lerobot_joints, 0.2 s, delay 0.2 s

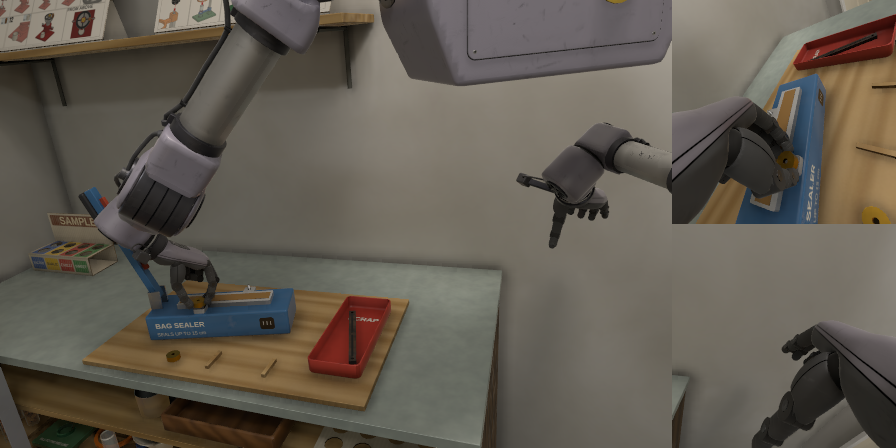R joints -36 7 131 143 60 -107, 304 -285 172, 33 -8 -94, 55 -79 26, 96, tips 15 -12 123, 26 105 124, 5 106 125, -16 106 122, -40 102 103. L joints 7 40 69 78 -78 -89, 395 475 99, 0 0 -100, -36 93 0, 19, tips 14 -30 124, 22 -63 125, 5 -64 125, -12 -43 56, -28 -40 51. Torso joints 722. Base. Camera -562 318 570, 93 -14 -34, -18 -98 -9
{"right_j1.pos": -36.4, "right_j2.pos": 6.7, "right_j3.pos": 131.4, "right_j4.pos": 143.0, "right_j5.pos": 60.0, "right_j6.pos": -107.4, "right_grip.pos": 100, "right_thumb_x.pos": 15.0, "right_thumb_y.pos": -12.1, "right_thumb_z.pos": 123.1, "right_index_x.pos": 25.9, "right_index_y.pos": 105.4, "right_index_z.pos": 124.4, "right_middle_x.pos": 5.0, "right_middle_y.pos": 106.3, "right_middle_z.pos": 125.3, "right_ring_x.pos": -16.1, "right_ring_y.pos": 106.2, "right_ring_z.pos": 121.7, "right_little_x.pos": -39.7, "right_little_y.pos": 102.0, "right_little_z.pos": 103.2, "left_j1.pos": 6.5, "left_j2.pos": 39.8, "left_j3.pos": 69.5, "left_j4.pos": 77.7, "left_j5.pos": -77.7, "left_j6.pos": -89.3, "left_grip.pos": 20, "left_thumb_x.pos": 14.4, "left_thumb_y.pos": -29.6, "left_thumb_z.pos": 124.3, "left_index_x.pos": 21.9, "left_index_y.pos": -63.4, "left_index_z.pos": 125.3, "left_middle_x.pos": 5.0, "left_middle_y.pos": -64.1, "left_middle_z.pos": 125.4, "left_ring_x.pos": -11.8, "left_ring_y.pos": -43.0, "left_ring_z.pos": 55.5, "left_little_x.pos": -27.6, "left_little_y.pos": -39.7, "left_little_z.pos": 51.2, "t1.pos": 722.0, "forward.pos": 0.0, "left.pos": 0.0, "turn_left.pos": 0.0}

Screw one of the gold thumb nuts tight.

{"right_j1.pos": -36.4, "right_j2.pos": 6.7, "right_j3.pos": 131.5, "right_j4.pos": 143.0, "right_j5.pos": 60.0, "right_j6.pos": -107.4, "right_grip.pos": 100, "right_thumb_x.pos": 15.0, "right_thumb_y.pos": -12.0, "right_thumb_z.pos": 123.1, "right_index_x.pos": 25.9, "right_index_y.pos": 105.4, "right_index_z.pos": 124.4, "right_middle_x.pos": 5.0, "right_middle_y.pos": 106.3, "right_middle_z.pos": 125.3, "right_ring_x.pos": -16.1, "right_ring_y.pos": 106.2, "right_ring_z.pos": 121.8, "right_little_x.pos": -39.7, "right_little_y.pos": 102.0, "right_little_z.pos": 103.2, "left_j1.pos": 3.5, "left_j2.pos": 40.9, "left_j3.pos": 72.5, "left_j4.pos": 78.7, "left_j5.pos": -72.3, "left_j6.pos": -82.8, "left_grip.pos": 21, "left_thumb_x.pos": 15.3, "left_thumb_y.pos": -29.5, "left_thumb_z.pos": 124.2, "left_index_x.pos": 21.9, "left_index_y.pos": -64.4, "left_index_z.pos": 125.2, "left_middle_x.pos": 5.0, "left_middle_y.pos": -65.2, "left_middle_z.pos": 125.4, "left_ring_x.pos": -11.6, "left_ring_y.pos": -42.2, "left_ring_z.pos": 56.2, "left_little_x.pos": -27.2, "left_little_y.pos": -38.9, "left_little_z.pos": 51.9, "t1.pos": 721.9, "forward.pos": 0.0, "left.pos": 0.2, "turn_left.pos": 0.0}
